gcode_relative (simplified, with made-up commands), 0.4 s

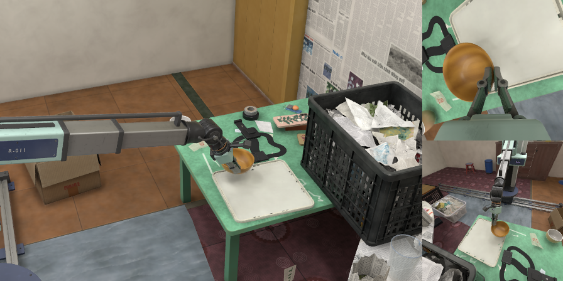R 941 96 94, 49 5 -87, -40 -87 -28, 4. Camera 270 -1263 1265, 32 76 -57, 93 -38 1

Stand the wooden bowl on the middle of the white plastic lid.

G91 G1 X36.7 Y-65.0 Z-19.7 A0.0 B-0.1 C-4.1 S0.3
